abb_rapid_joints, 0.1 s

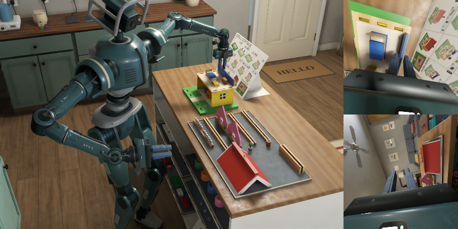R joints 38 84 -67 109 42 29 -61, 489 -287 275, 74 68 -1, -1 0 -100, 24. L joints 73 108 -91 84 -83 74 117, 229 670 178, 0 1 -100, 62 79 0, 16. Torso joints 471. Base. Camera 1191 -1265 1213, -48 69 -54, 83 56 -2
T_ROB_R: MoveAbsJ [38.0,83.7,-67.0,109.0,42.3,28.6,-60.7], vmax, fine, tool0;
T_ROB_R: g_MoveTo 23.8;
T_ROB_L: MoveAbsJ [73.0,108.0,-90.8,84.4,-83.4,73.8,117.2], vmax, fine, tool0;
T_ROB_L: g_MoveTo 15.7;
Set_torso [470.7];
Set_base [0.0,0.0,0.0];

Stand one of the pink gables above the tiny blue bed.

T_ROB_R: MoveAbsJ [38.2,83.8,-67.0,109.2,42.2,28.4,-60.3], vmax, fine, tool0;
T_ROB_L: MoveAbsJ [74.7,109.5,-84.4,87.1,-84.9,81.4,116.5], vmax, fine, tool0;
T_ROB_L: g_MoveTo 23.7;
Set_torso [468.5];
Set_base [0.1,-0.1,0.0];
